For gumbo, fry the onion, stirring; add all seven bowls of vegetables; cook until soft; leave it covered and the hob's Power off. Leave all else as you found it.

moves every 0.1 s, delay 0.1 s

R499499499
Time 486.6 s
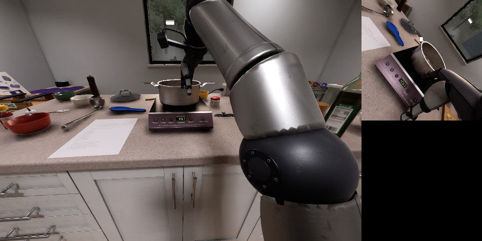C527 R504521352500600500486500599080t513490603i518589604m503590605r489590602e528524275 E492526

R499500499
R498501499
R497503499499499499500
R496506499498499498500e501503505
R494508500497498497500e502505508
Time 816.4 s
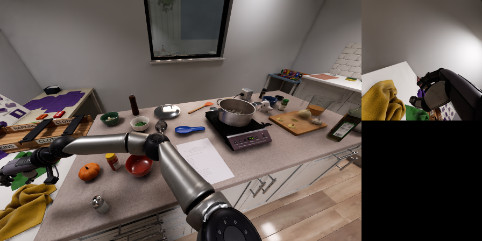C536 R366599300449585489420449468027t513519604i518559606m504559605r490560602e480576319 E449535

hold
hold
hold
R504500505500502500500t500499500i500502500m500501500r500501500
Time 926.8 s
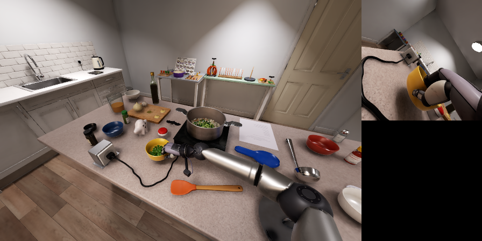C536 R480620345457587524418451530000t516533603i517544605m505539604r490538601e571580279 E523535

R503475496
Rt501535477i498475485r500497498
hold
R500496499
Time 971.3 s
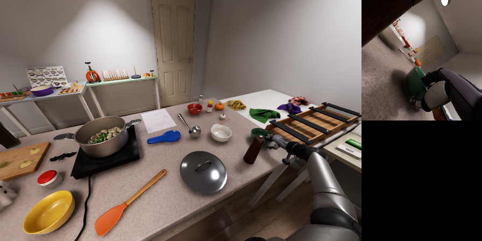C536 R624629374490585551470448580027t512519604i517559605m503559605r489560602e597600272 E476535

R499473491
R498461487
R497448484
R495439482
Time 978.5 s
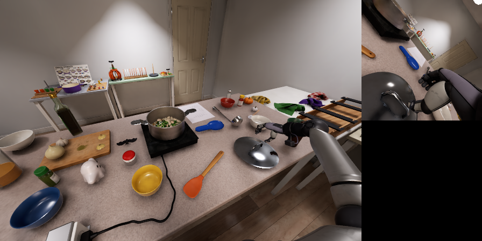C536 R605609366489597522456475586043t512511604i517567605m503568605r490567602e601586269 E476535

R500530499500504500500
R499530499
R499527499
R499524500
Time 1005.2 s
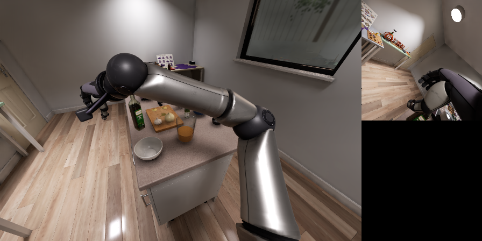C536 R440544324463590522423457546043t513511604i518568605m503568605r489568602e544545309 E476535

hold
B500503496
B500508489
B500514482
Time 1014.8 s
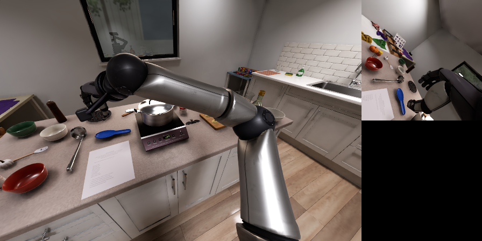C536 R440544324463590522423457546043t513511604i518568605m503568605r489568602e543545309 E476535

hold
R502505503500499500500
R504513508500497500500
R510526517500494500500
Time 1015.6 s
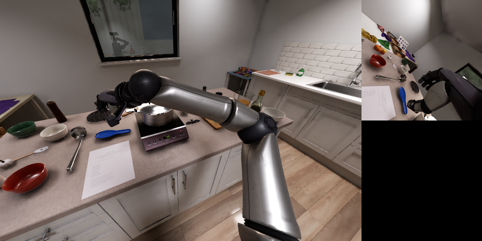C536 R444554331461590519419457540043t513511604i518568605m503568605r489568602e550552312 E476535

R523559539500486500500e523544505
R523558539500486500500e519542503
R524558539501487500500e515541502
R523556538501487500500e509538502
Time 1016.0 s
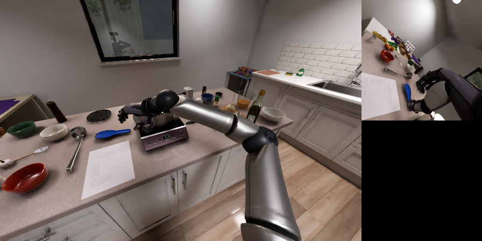C536 R451572343459590513414457528043t513511604i518568605m503568605r489568602e558566313 E476535

R522553536501488500500
R518544530500490500500
R513532521500492500500
R507519512
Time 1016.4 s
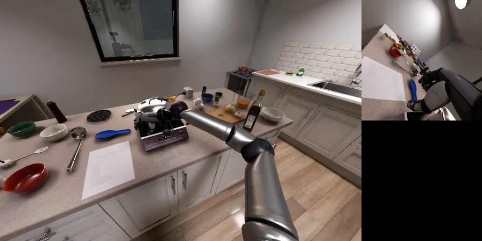C536 R458589354457590507411457516043t513511604i518568605m503568605r489568602e560577314 E476535

R503508505501498500500
hold
hold
hold
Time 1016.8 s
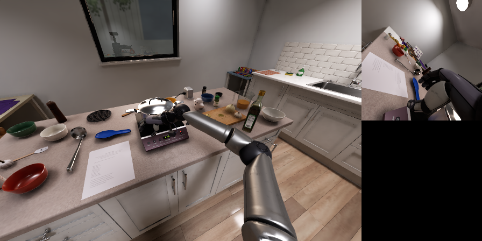C536 R460594358457590506411456513043t513511604i518568605m503568605r489568602e560580314 E476535

hold
hold
hold
hold
hold
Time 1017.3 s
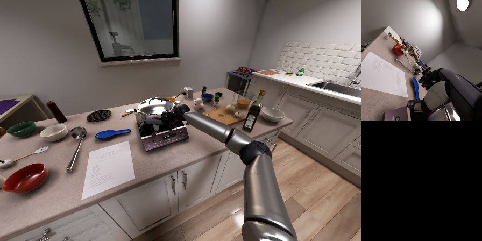C536 R460594358457590506411457513043t513511604i518568605m503568605r489568602e560580314 E476535

hold
hold
hold
hold
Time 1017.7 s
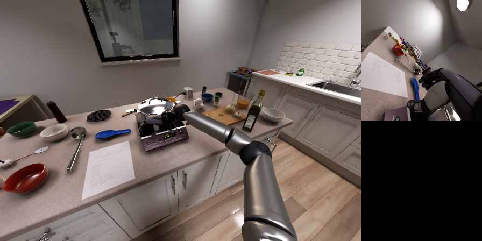C536 R460594358457590506411456513043t513511604i518568605m503568605r489568602e560580314 E476535

hold
hold
hold
hold
hold
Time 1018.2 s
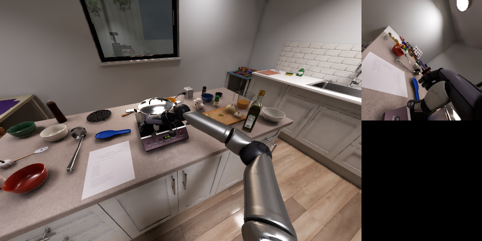C536 R460594358457590506411456513043t513511604i518568605m503568605r489568602e560580314 E476535

hold
hold
hold
hold
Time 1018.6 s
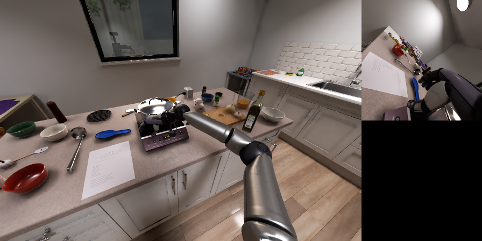C536 R460594358457590506411457513043t513511604i518568605m503568605r489568602e560580314 E476535

hold
hold
hold
hold
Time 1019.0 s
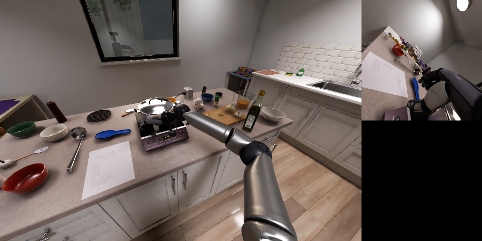C536 R460594358457590506411457513043t513511604i518568605m503568605r489568602e560580314 E476535

hold
hold
hold
hold
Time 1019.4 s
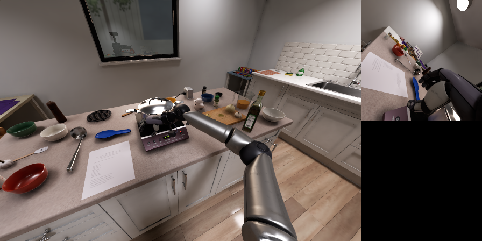C536 R460594358457590506411457513043t513511604i518568605m503568605r489568602e560580314 E476535

hold
hold
hold
hold
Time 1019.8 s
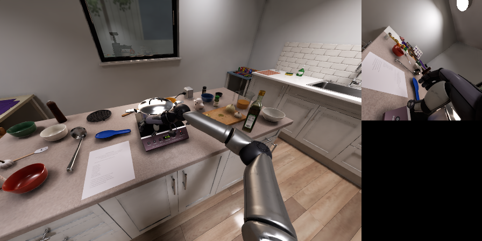C536 R460594358457590506411456513043t513511604i518568605m503568605r489568602e560580314 E476535

hold
hold
hold
hold
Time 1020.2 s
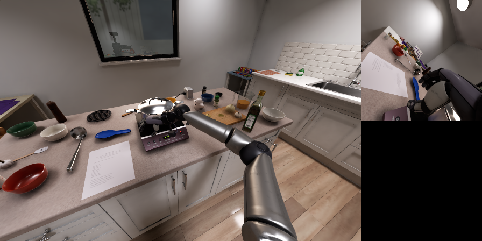C536 R460594358457590506411456513043t513511604i518568605m503568605r489568602e560580314 E476535

hold
hold
hold
hold
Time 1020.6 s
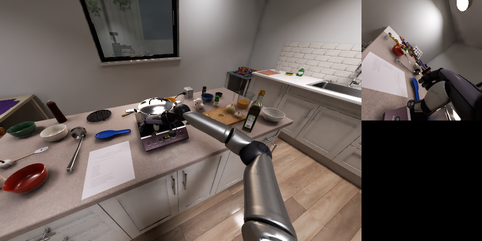C536 R460594358457590506411456513043t513511604i518568605m503568605r489568602e560580314 E476535

hold
hold
hold
hold
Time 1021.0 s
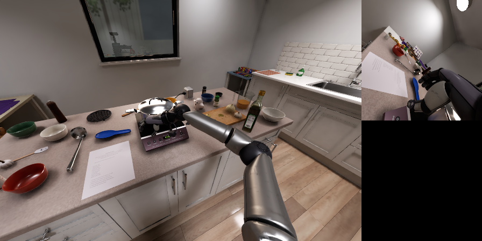C536 R460594358457590506411457513043t513511604i518568605m503568605r489568602e560580314 E476535

hold
hold
hold
hold
hold
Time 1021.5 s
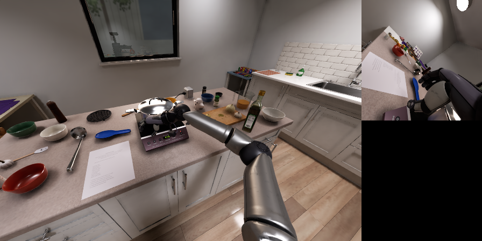C536 R460594358457590506411457513043t513511604i518568605m503568605r489568602e560580314 E476535

hold
hold
hold
hold
hold
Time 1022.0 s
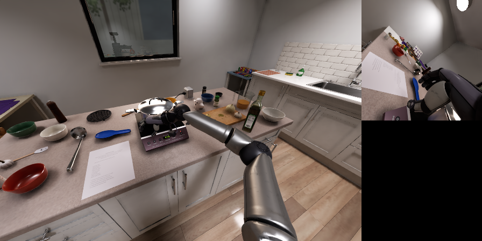C536 R460594358457590506411456513043t513511604i518568605m503568605r489568602e560580314 E476535

hold
hold
hold
hold
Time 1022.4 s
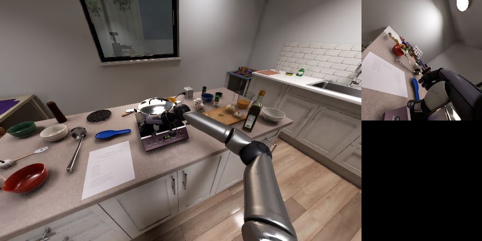C536 R460594358457590506411456513043t513511604i518568605m503568605r489568602e560580314 E476535

hold
hold
hold
hold
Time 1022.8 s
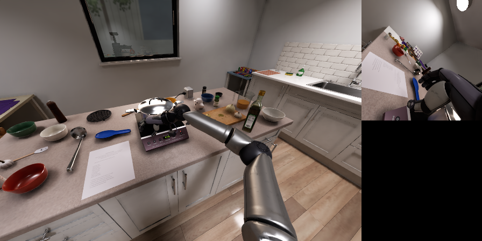C536 R460594358457590506411456513043t513511604i518568605m503568605r489568602e560580314 E476535

hold
hold
hold
hold
hold
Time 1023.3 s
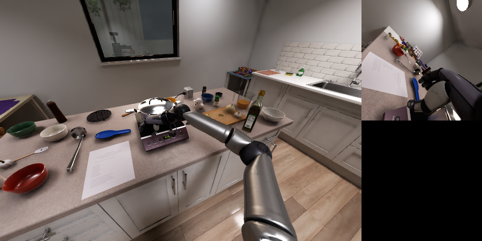C536 R460594358457590506411457513043t513511604i518568605m503568605r489568602e560580314 E476535

hold
hold
hold
hold
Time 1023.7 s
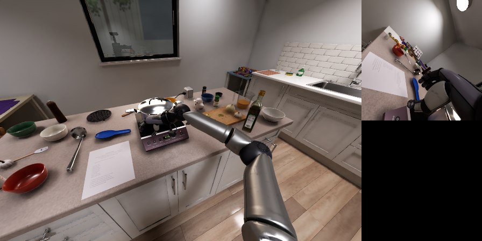C536 R460594358457590506411457513043t513511604i518568605m503568605r489568602e560580314 E476535

hold
hold
hold
hold
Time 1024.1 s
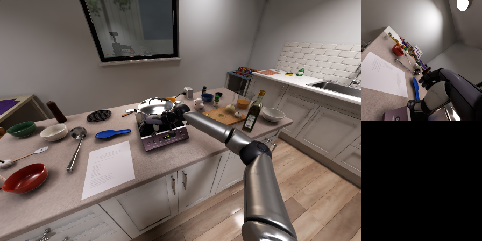C536 R460594358457590506411456513043t513511604i518568605m503568605r489568602e560580314 E476535

hold
hold
hold
hold
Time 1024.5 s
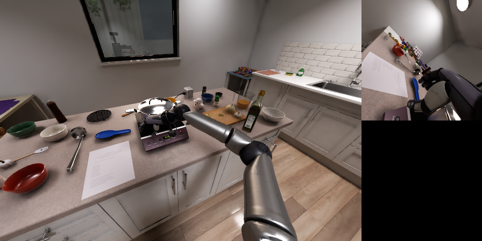C536 R460594358457590506411456513043t513511604i518568605m503568605r489568602e560580314 E476535

hold
hold
hold
hold
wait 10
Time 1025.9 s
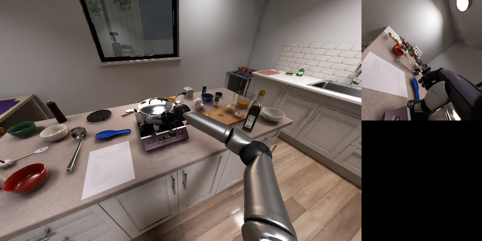C536 R460594358457590506411457513043t513511604i518568605m503568605r489568602e560580314 E476535

hold
hold
hold
hold
hold
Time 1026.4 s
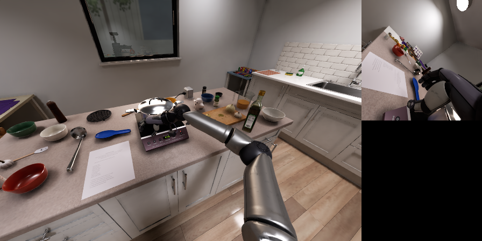C536 R460594358457590506411456513043t513511604i518568605m503568605r489568602e560580314 E476535

hold
hold
hold
hold
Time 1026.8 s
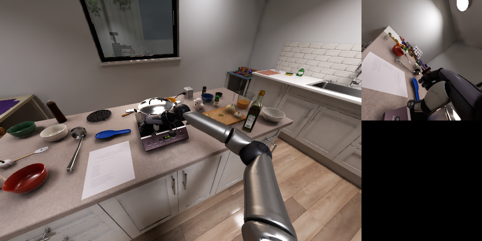C536 R460594358457590506411457513043t513511604i518568605m503568605r489568602e560580314 E476535

hold
hold
hold
hold
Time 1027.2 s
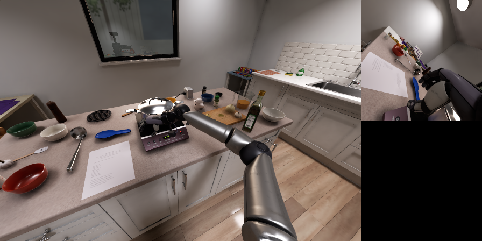C536 R460594358457590506411456513043t513511604i518568605m503568605r489568602e560580314 E476535

hold
hold
hold
hold
hold
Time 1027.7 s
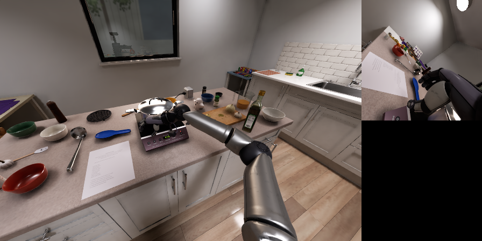C536 R460594358457590506411456513043t513511604i518568605m503568605r489568602e560580314 E476535

hold
hold
hold
hold
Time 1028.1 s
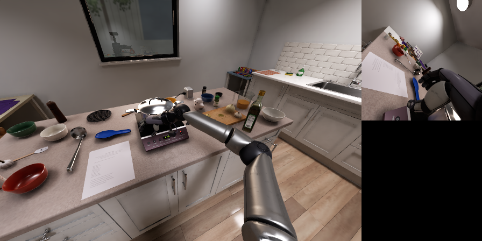C536 R460594358457590506411457513043t513511604i518568605m503568605r489568602e560580314 E476535

hold
hold
hold
hold
hold
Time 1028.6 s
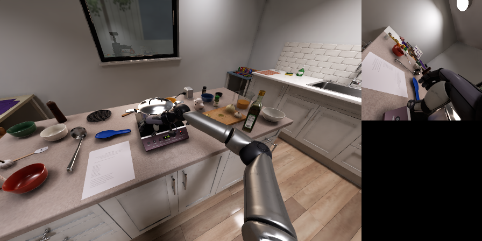C536 R460594358457590506411457513043t513511604i518568605m503568605r489568602e560580314 E476535

hold
hold
hold
hold
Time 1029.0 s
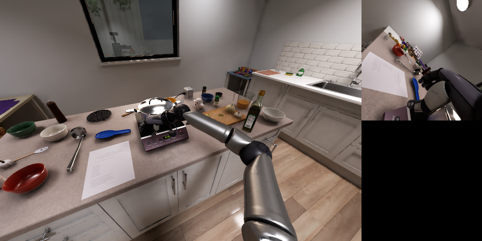C536 R460594358457590506411457513043t513511604i518568605m503568605r489568602e560580314 E476535

hold
hold
hold
hold
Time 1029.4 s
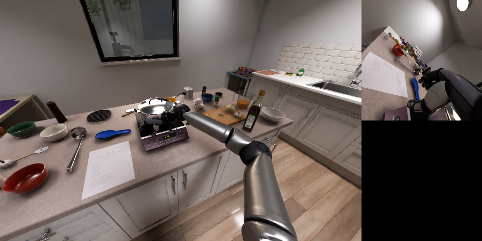C536 R460594358457590506411457513043t513511604i518568605m503568605r489568602e560580314 E476535

hold
hold
hold
hold
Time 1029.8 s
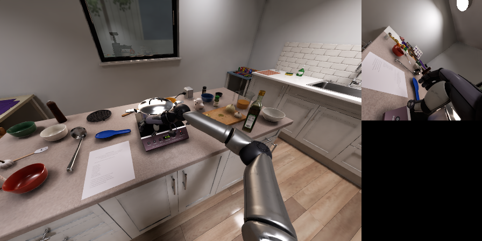C536 R460594358457590506411457513043t513511604i518568605m503568605r489568602e560580314 E476535

hold
hold
hold
hold
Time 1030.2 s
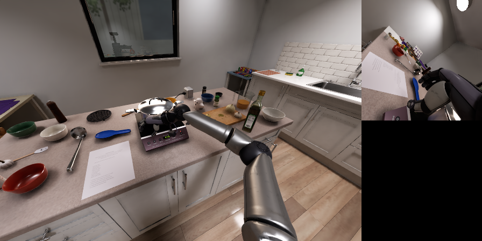C536 R460594358457590506411456513043t513511604i518568605m503568605r489568602e560580314 E476535

hold
hold
hold
hold
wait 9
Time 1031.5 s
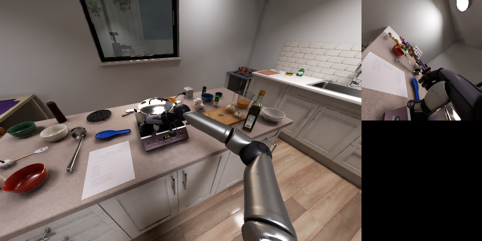C536 R460594358457590506411457513043t513511604i518568605m503568605r489568602e560580314 E476535

hold
hold
hold
hold
